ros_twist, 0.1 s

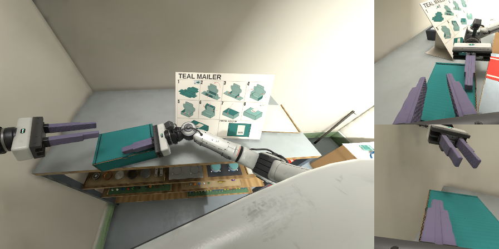R 458 112 885, 9 99 -14, 100 -9 0, 0. L 522 191 972, 24 -87 -43, -96 -26 -1, 40. Base. Head -20 49. Camera 142 -27 1320, 62 -23 -75, -34 -94 0

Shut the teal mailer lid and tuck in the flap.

right_twist: {linear: {x: -0.002, y: 0.001, z: -0.011}, angular: {x: 0.00, y: 0.00, z: 0.00}}
right_gripper: {position: 0.000}
left_twist: {linear: {x: 0.000, y: 0.000, z: 0.000}, angular: {x: 0.00, y: 0.00, z: 0.00}}
left_gripper: {position: 0.040}
cmd_vel: {linear: {x: 0.000, y: 0.000}, angular: {z: 0.00}}
head: {pan: 0.00, tilt: 0.00}
